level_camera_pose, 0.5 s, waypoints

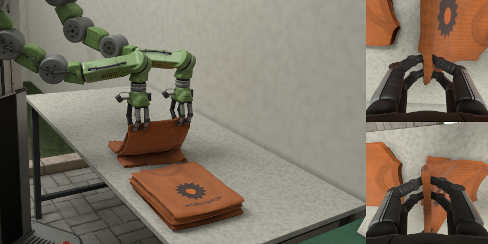R -128 610 1593, 3 100 -4, -52 5 85, 4, tips 18 -10 145, 18 9 145, -18 10 144, -18 -11 144. L 39 610 1694, 3 100 -4, -51 5 86, 4, tips 19 10 145, 18 -10 145, -18 -10 145, -18 10 145. Base. Camera 775, 3 34 94, 100 -8 0
R468653648503600496448505585004t500500500i500500500m500500500r500500500 L510652674503600496449505586004t500500500i500500500m500500500r500500500 B500500500

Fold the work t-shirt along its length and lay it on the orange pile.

R469638645508599487449516584000t500521489i500469481m500470482r500531482 L511638670508599486449516585000t500478488i500532480m500532481r500467480
